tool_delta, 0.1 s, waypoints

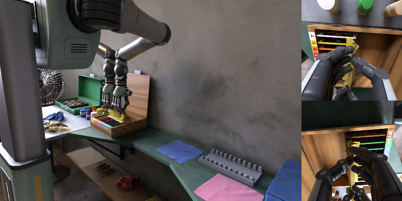R -162 327 1079, 0 100 1, -71 1 -70, 0, tips 0 -5 143, 23 4 145, 0 11 148, -23 4 145. L -242 328 1164, 0 100 0, 72 0 70, 0, tips 0 7 143, 23 -4 145, 0 -9 147, -23 -3 145. Base. Camera 454, 1 24 97, 100 -2 0

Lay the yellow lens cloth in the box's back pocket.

R500496506500501500500t500505497i500500500m500492497r500500500 L500504506500500500500t500496498i500500500m500505498r500499500 B500500500
